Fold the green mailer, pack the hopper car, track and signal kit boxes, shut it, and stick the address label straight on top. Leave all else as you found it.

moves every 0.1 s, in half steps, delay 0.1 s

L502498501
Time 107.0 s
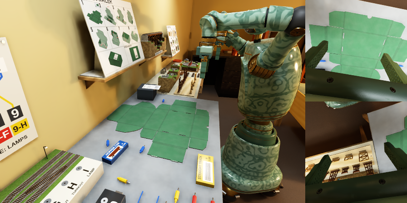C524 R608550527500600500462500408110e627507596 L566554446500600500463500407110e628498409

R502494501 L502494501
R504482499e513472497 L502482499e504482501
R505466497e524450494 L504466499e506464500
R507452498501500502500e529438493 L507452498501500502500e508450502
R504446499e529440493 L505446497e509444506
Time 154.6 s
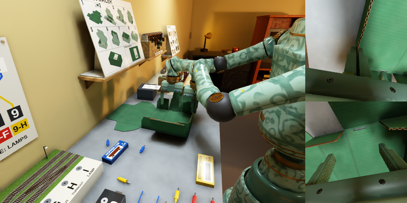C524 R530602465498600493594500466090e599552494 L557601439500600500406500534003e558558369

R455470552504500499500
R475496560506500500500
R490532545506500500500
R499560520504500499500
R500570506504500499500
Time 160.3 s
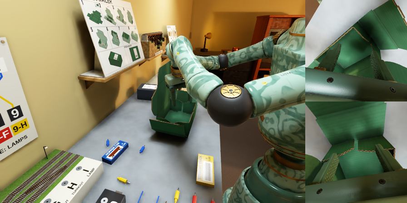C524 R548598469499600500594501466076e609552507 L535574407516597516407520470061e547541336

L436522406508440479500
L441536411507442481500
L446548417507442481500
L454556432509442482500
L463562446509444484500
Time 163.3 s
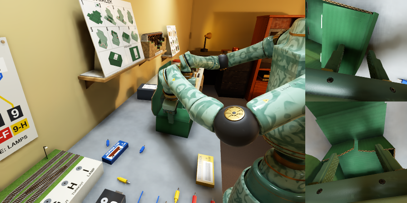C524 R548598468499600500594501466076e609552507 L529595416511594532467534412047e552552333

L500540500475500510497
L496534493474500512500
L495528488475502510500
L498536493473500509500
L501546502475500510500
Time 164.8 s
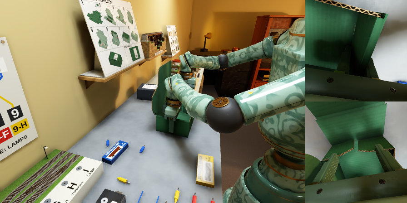C524 R548598469499600500594501466076e609552507 L528611415500600502465502407019e551553346

L499498498496498501491
L498504499498498499492
L499510502
L501514502
L501516502
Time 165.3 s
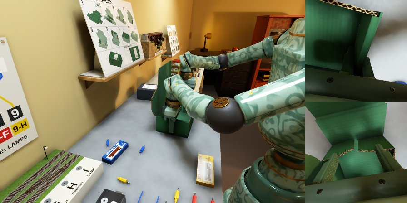C524 R548598468499600500594501466076e609552507 L528612414500600501465501406010e551553346

L501522502498500499496
L501522502
hold
hold
hold
L503508505500498500513
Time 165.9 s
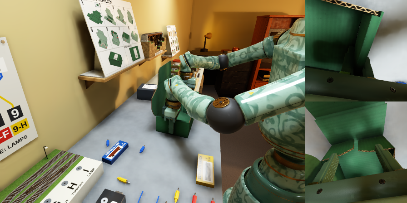C524 R548598468499600500594500466075e609553507 L528613414500600500465500406009e551553347

L503494505
L501454504500500500500
R502512501501500498508 L498414499
R502502501 L498400499
R501486502 L500410500500500500478e484454498
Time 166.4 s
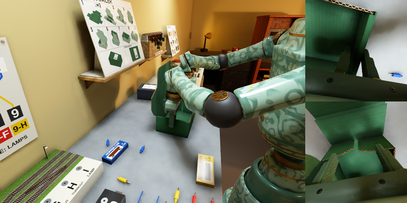C524 R549598468500600500594500466082e609552507 L528601415500600500465500406023e549549346

R501456502 L500450500
R505426504500504500472 L500490500
R515420512498516499500 L502514501
R526426526495532496500 L502520501
R537438541493548494500 L500522500
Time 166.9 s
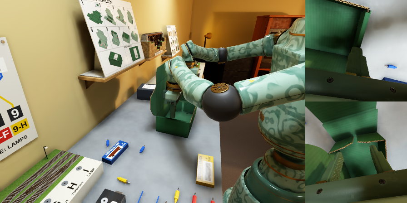C524 R551583470500600499591500459055e608543512 L528594415500600500465500406000e547544346

R542452553493560494500 L501520498
R538472566493564496500e555474550 L501518498
R528490578493564496500
R521506582491564494500
R515516583491564494500
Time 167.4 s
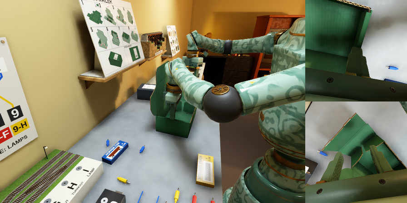C524 R560575487500600492556493417055e620533525 L528596415500600501465500406000e548545346

R511520580493562496500
R511522580493562496500
R512530572493564496500
R510540556495562496500
R506548539493562496500
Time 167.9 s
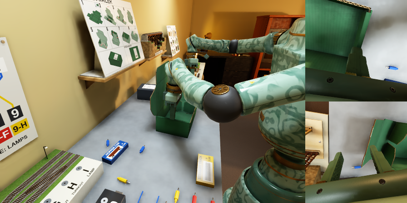C524 R564582507498599486500486401055e634533531 L528596415499600500465500406000e548545346

R502552523493560496500
R501550513497540497500
R502544507500518500500
R499526502
hold
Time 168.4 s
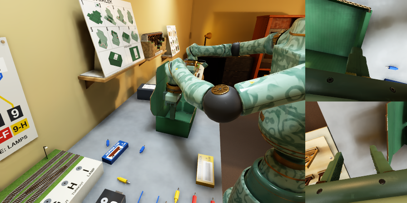C524 R565594512494598484465483408055e639537532 L528596415499600500465500406000e548545346

hold
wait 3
R498498499
hold
hold
hold
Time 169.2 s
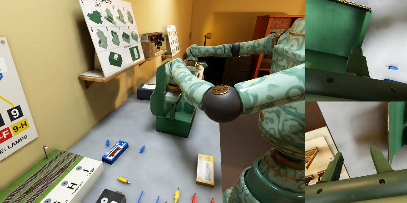C524 R565594512494598484465483408055e640538532 L528596415499600500465500406000e548545346

R495530482489500503500
R489556466477502508505
R483550456473502509500
R480524451475500510500
R479500447477500510500
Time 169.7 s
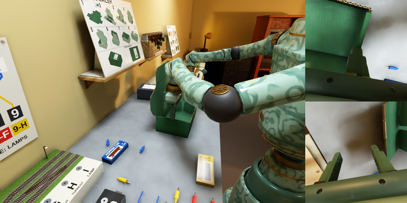C524 R562603505489594469466467412060e640543531 L528596415499600500465500406000e548545346

R480484445478500511500
R477468446484500506500
R476456442491500502500
R474456435
R473466431502500499497
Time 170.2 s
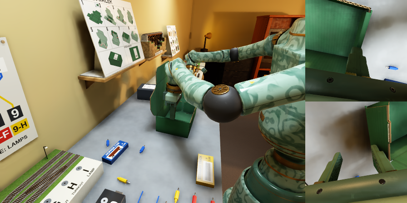C524 R557596490484589456468453418060e637545529 L528596415499600500465500406000e548545346

R469480423505500497500
R467494416507500496495
R469510423511500497500
R476522437514500495495
R483530456514500495500
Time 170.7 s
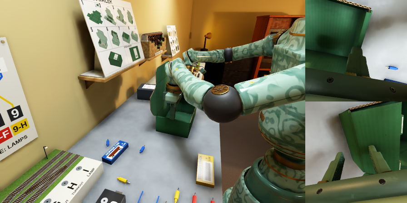C524 R549593470486592463467461414046e623545523 L528596415499600500465500406000e548545346

R489536472516500494500
R495540488521500491500
R500542500523500490497
R504536509526498488500
R505530512526498488500e473502476
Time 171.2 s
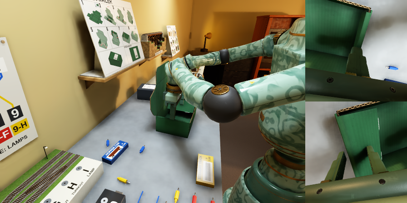C524 R547602465492598480464479409044e613546515 L528596415499600500465500406000e548545346

R501536504528500489500
R499548498525500490500
R497544497516500494500
R500532500507500498494
R501518502
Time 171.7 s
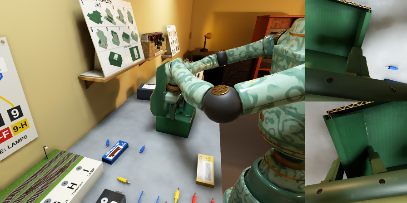C524 R547612466500600499464499407043e606547507 L528596415499600501465500406000e548545346

R501508502500500500484
R499498504
R500494508500500500490
R501494511500500500490
R501494511502500499490
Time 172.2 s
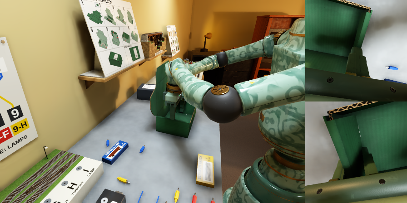C524 R548613466500600499464499407023e607548508 L528596415499600501465500406000e548545346

R502494509502500499490
R500496506502500499490
R499500504500500500492
R498502501500500500493
R498508499
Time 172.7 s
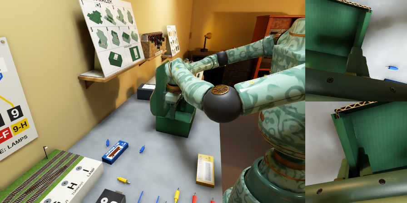C524 R548612468500600499464499407011e607548509 L528596415499600500465500406000e548545346

R499514498
R499516498
R499520498500500500496
R499522498 L501516496499500498500
hold
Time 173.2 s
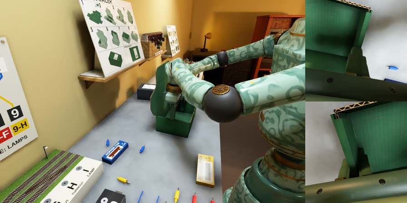C524 R548613468500600501464501407010e607548508 L528596415499600501465500406000e548545346

hold
hold
R497506495496500499513
R497492495
R497454497
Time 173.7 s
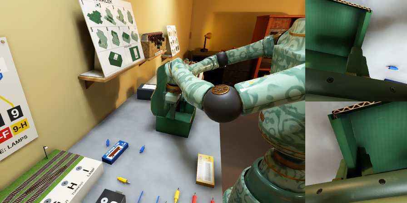C524 R548614468501600500464500407022e607549508 L528596415500600500465500406000e548545346

R498412499
R500402500500500500500
R500412500500500500478
R500450500
R498492499
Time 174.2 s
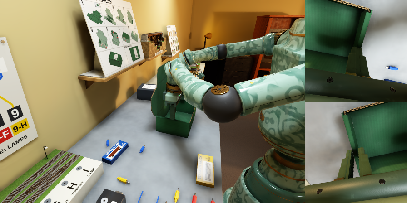C524 R548594468499600500464499407000e606538511 L528596415500600500465500406000e548545346

R498516499
R498522499
R500522500
R500520500
hold
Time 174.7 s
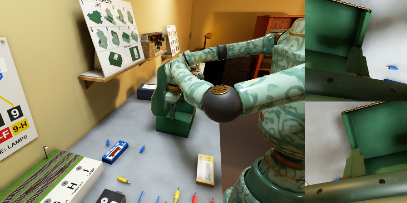C524 R548597467499600499464499407000e606539511 L528596415500600500465500406000e548545346

hold
hold
hold
hold
R517472513501500498540 L507484483498506499500
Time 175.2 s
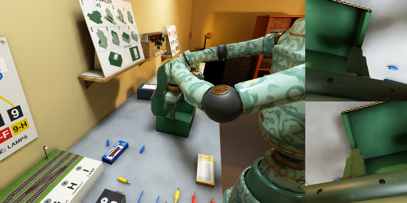C524 R548597467499600499464499407000e606539511 L528596415500600501465500406000e548545346

R536430526501500498540 L514456464498514499540
R558408539500498500540 L526456443500534500540
R578412550500498500511 L540482422500554500540
R582420556501498498500 L543504410501564498538
R582422557 L542512408499566498500
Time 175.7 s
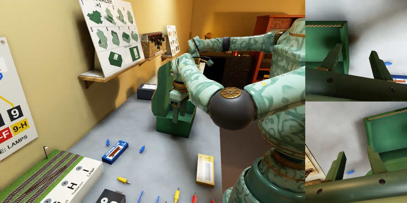C524 R561579477499600499465499406044e614528522 L534590401499600501439500421072e547542334

R581428553501498498500 L539516409498564499500e536522412
R579428553 L540518407498566499500
R574432549501498498500 L537518409498566499500
R563442542501498496500 L534518412498566499500
R540464528501498496500 L531516417498566499500
